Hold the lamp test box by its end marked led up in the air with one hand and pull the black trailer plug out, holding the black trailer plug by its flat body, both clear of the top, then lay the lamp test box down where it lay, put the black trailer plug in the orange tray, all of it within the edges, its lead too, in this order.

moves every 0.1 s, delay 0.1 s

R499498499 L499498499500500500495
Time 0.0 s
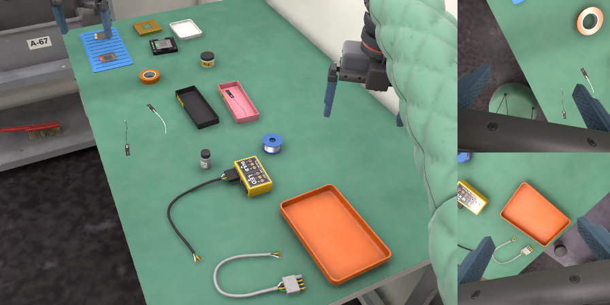C544 R555620391500600500598500479110e542583265 L408637494500600500598500479110e291597446

R495501500501499500500 L502497495501501499500
R489507502502496500494 L507496487503502498484
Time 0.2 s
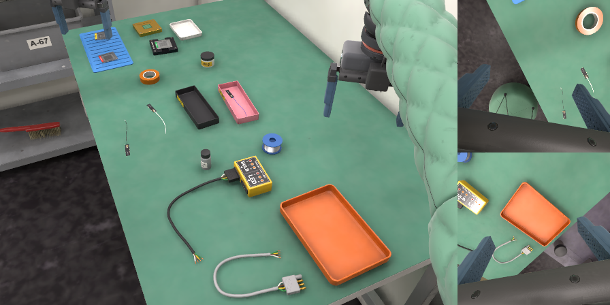C544 R555620391500600500598500479110e542584265 L408637494500600500598500478110e291597446

R482516504504493500500 L514493476505504497500
R474525507506490500489 L522490465507506496471
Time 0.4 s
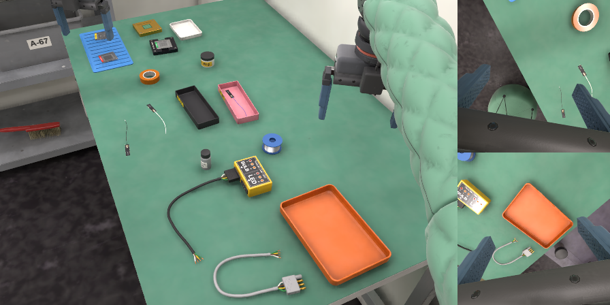C544 R551623392500600503599500484104e543587265 L411636490502600504597499476110e291596446

R468532509508488501500 L528489458508508495500
R464535510509486501495 L530489455508509495469
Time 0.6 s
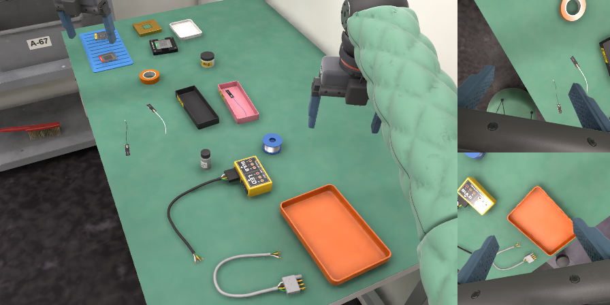C544 R545631394499600508600502493099e546595264 L417634481506599510595497470081e292595445

R463535511509486501500 L529488455508509495500
R462535511509485501496e510539505 L530487454509508494488e516490497
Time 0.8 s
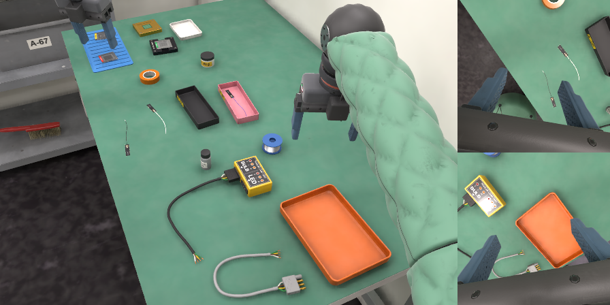C544 R537639397497599515600502503094e548604264 L424632471510598515593496464068e294593445

R463534510509485501500e508536505 L530488455509508494500e518489497
R463534509509486501494 L529488454509509494489
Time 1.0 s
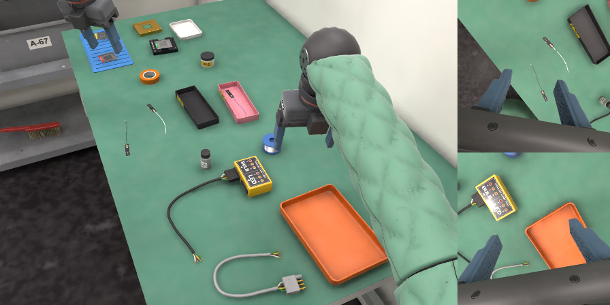C544 R529646399495598521599502515090e550612264 L431630462515596521591495458056e297589444

R465533510508487501500 L528488456508508495500
R466531510508487501500 L528488457508508495495
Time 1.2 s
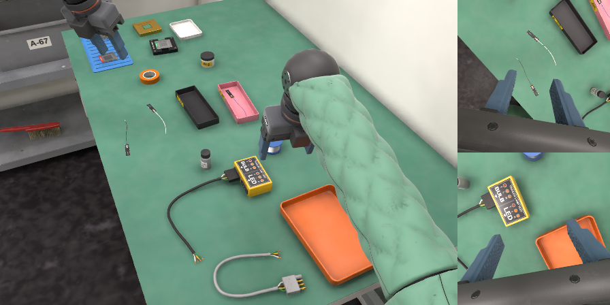C544 R522654402492596526597502525084e550616265 L437627452520594526588495452045e300587443

R473525508507490501500 L523490466506507496500
R481516504505493500500 L516493475504505497500
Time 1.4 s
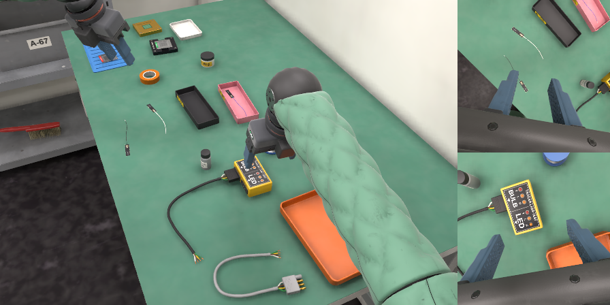C544 R516660404489595530595501532084e551617265 L443625445525592530585495447040e304585442

R488508502503496500500 L507495485503503498500
hold
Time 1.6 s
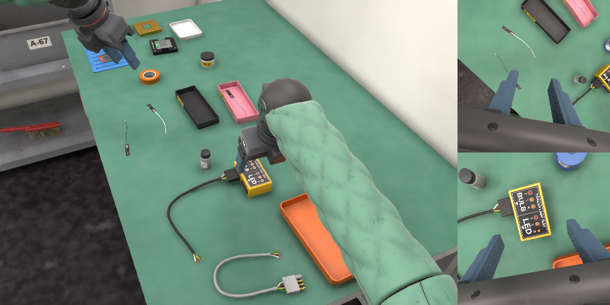C544 R513663405488594532593500536084e551618265 L445625441527591532583495445040e306584442

L499498499500500499500
hold
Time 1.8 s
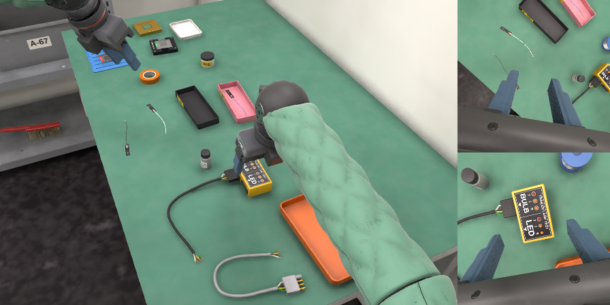C544 R513663405488594532593500536084e551618265 L445624441527591532583494445040e305584442

hold
hold
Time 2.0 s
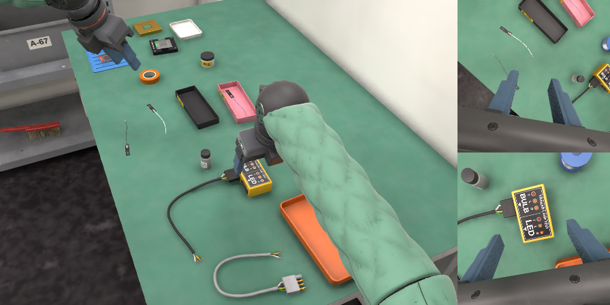C544 R513663405488594532593500536084e551618265 L445624441527591532583494445040e305584442

hold
R499497498 L498497498
R498496498
R498497498
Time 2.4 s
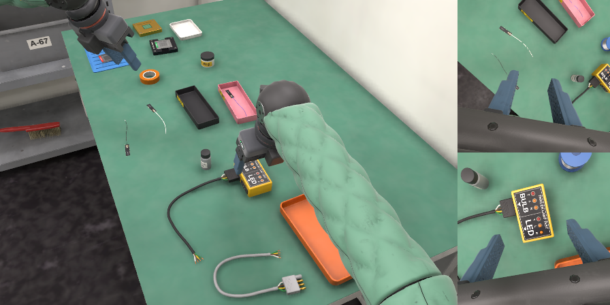C544 R513662405488594532593500536084e551617265 L445624441527591532583494445040e305584442

hold
hold
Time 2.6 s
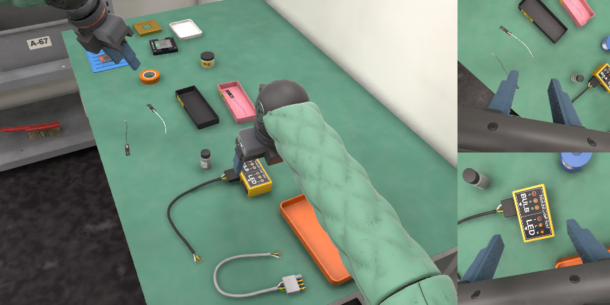C544 R513662405488594532593500536084e551617265 L445624441527591532583494445040e305584442

R500508498
R499518499500500500494
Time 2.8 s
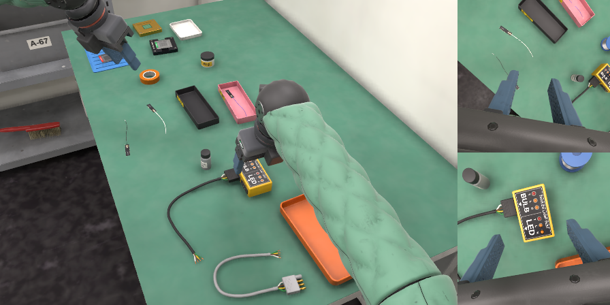C544 R513663404488594532593500536084e551617265 L445624441527591532583494445040e305584442

R499528499
R499534500
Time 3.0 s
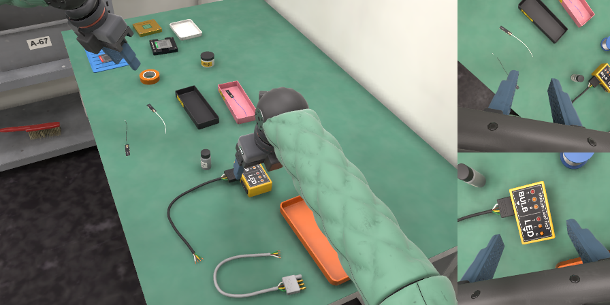C544 R513669405488594532593500536078e551617265 L445624441527591532583494445040e305584442

R499530499
R499521499
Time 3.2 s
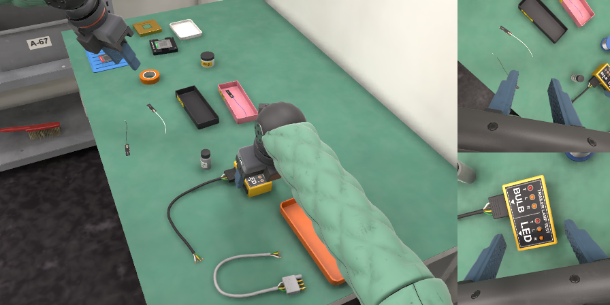C544 R513677405487594532593500536078e551617265 L445624441527591532583494445040e305584442

R499509499 L498498499
R499502499
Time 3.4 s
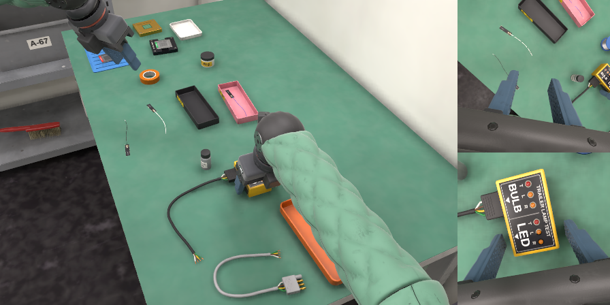C544 R513680405488594532593500536078e551618265 L445624441527591532583494445040e305584442

hold
R499498499500499500460
R499498499500499500460
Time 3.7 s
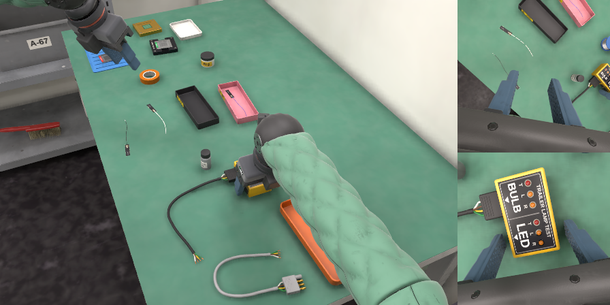C544 R513680405488594532593500536078e551618265 L445624441527591532583494445040e305584442

R499498499500500500460
R499498499500500500460
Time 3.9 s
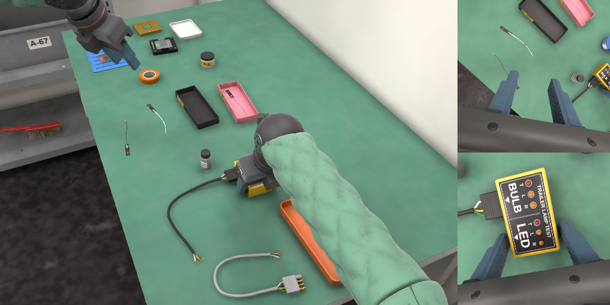C544 R513680405487594532593500537057e551618265 L445624441527591532583494445040e305584442

R499498499500500499490
R499498498500500499490
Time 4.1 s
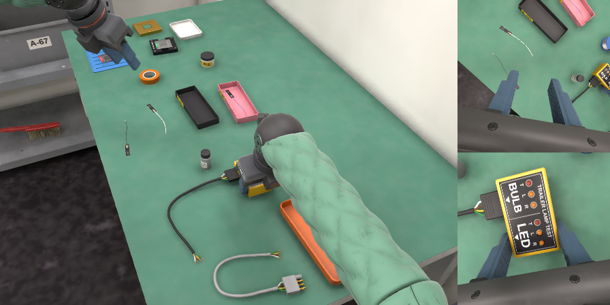C544 R513680405487594532593500537057e551618265 L445624441527591532583494445040e305584442

R499498498500500500490
hold
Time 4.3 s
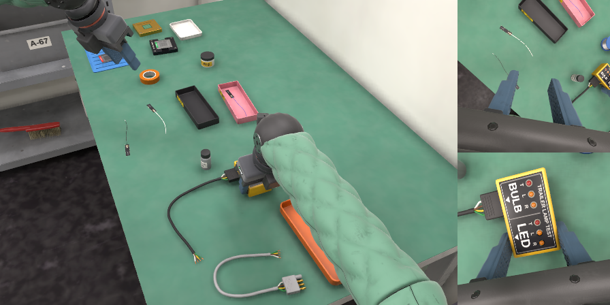C544 R513680405488594532593500536057e551618265 L445624441527591532583494445040e305584442

hold
hold
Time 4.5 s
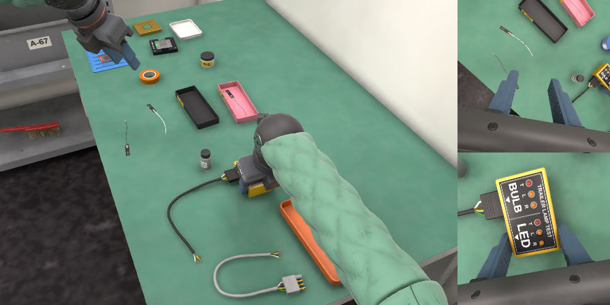C544 R513680405487594531593500537057e551618265 L445624441527591532583494445040e305584442

hold
R499490499
R499480499 L499498498
